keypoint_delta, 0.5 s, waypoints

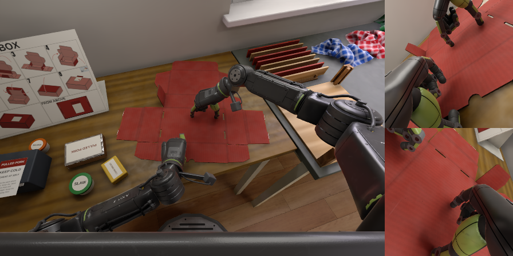R 47 591 438, 1 100 1, -100 1 5, 53, tips 14 1 125, 13 95 125, 6 44 73, -9 40 64, -21 40 58. L -39 601 280, 1 96 29, -2 29 -96, 31, tips 16 -14 108, 16 -77 108, 6 -44 74, -10 -41 66, -21 -39 60. Base. Head 0 57. Camera 1408, 0 84 54, 100 0 0

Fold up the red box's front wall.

R499513499511498496502503494t501499500i502500500m500500500r500500500l500500500 L498488469504477583504451561t499496498i500500500m500500500r500500500l500500500 B500500500
